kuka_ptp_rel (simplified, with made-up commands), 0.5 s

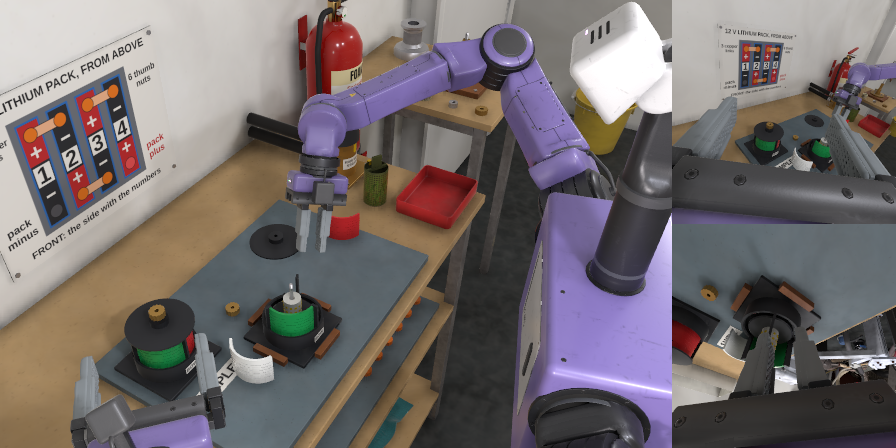R joints 139 47 42 104 124 72 67, 490 -159 134, -2 47 -88, -84 -48 -24, 24. L joints 139 90 65 105 -6 -58 140, 507 304 365, 52 -85 -7, -85 -52 0, 94. Torso joints 671. Base. Camera 234 631 849, 20 -75 -63, -97 -26 0

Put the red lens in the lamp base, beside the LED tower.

R: PTP_REL {A1 2.84, A2 2.55, A3 -3.05, A4 0.69, A5 -8.66, A6 5.88, A7 -19.39}
